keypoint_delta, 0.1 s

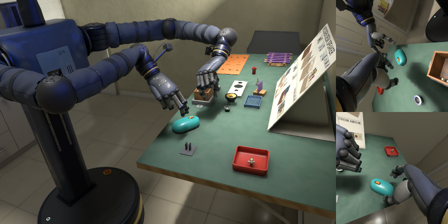R -4 403 752, 27 95 13, 48 -2 -87, 67, tips 16 6 124, 24 87 125, 7 88 125, -10 41 64, -22 40 58. L 116 397 821, 7 91 -40, 87 14 48, 18, tips 15 -24 124, 15 -70 125, 6 -44 74, -10 -40 66, -22 -39 59. Camera 491, -5 49 87, 100 9 0

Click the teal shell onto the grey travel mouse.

R469480497497501503501501496t500500500i500500500m500501500r500500501l501500501 L500500500495500498503501502t500500500i500500500m500500500r500500500l501500500
